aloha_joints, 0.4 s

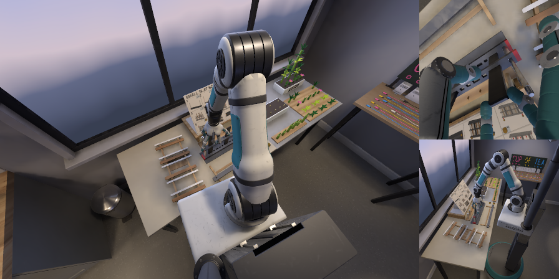R joints 10 30 124 1 26 -22, 476 -74 236, -1 1 -100, 98 19 -1, 49, tips 0 -31 144, 95 -31 142, 23 25 146, -23 24 145, -96 -32 142. Torso joints 861. Base. Camera 7 158 1015, 50 -22 -83, -41 -91 0
[0.180, 0.526, 2.162, 0.013, 0.460, -0.384, 0.31, 0.000, -0.031, 0.144, 0.095, -0.031, 0.142, 0.023, 0.025, 0.146, -0.023, 0.024, 0.145, -0.096, -0.032, 0.142, 0.861, 0.000, 0.000, 0.000]

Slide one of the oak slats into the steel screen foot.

[0.184, 0.546, 2.169, 0.013, 0.431, -0.388, 0.50, 0.000, -0.047, 0.146, 0.113, -0.037, 0.129, 0.029, 0.039, 0.147, -0.028, 0.039, 0.147, -0.113, -0.036, 0.129, 0.861, 0.000, 0.000, 0.000]
